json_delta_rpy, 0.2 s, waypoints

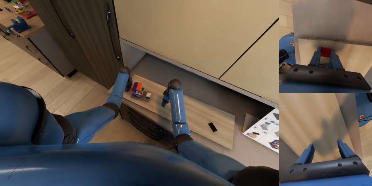R 507 -103 836, 0 0 -100, -85 52 0, 77. L 586 239 781, 0 0 -100, 95 -32 0, 31. Base. Camera 96 16 1596, 50 12 -86, 23 -97 0

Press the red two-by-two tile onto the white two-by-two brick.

{"right": {"position": {"x": 0.0, "y": 0.0, "z": -0.1}}, "left": {"position": {"x": 0.1, "y": 0.1, "z": 0.1}, "grip": 0.21}, "base": {"forward": 0.1, "left": -0.1, "turn_left": 0.0}}
